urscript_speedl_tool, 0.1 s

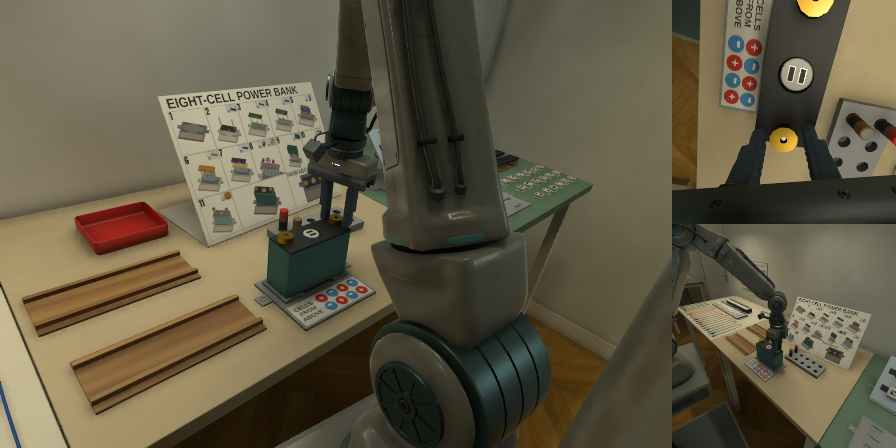R 43 358 684, 1 100 0, -86 1 51, 35. Camera 1282, 6 48 88, 99 -12 0

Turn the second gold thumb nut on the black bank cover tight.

speedl(in_tool([-0.003, 0.007, -0.006, 0.01, 0.05, -2.01]), a=5)
rq_move(173)
